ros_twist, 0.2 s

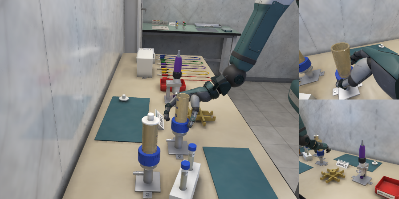R 572 178 105, 32 62 -71, 89 -46 0, 69, tips 19 1 124, 21 86 125, 4 86 125. Base. Camera 592 934 514, 9 -91 -41, -99 -12 4

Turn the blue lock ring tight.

twist: {linear: {x: 0.006, y: 0.000, z: -0.003}, angular: {x: 0.00, y: 0.00, z: 0.00}}
gripper: {position: 0.055}
thumb: {thumb_x: -0.015, thumb_y: 0.019, thumb_z: -0.005}
index: {index_x: 0.000, index_y: 0.000, index_z: 0.000}
middle: {middle_x: 0.000, middle_y: 0.000, middle_z: 0.000}
cmd_vel: {linear: {x: 0.000, y: 0.000}, angular: {z: 0.00}}
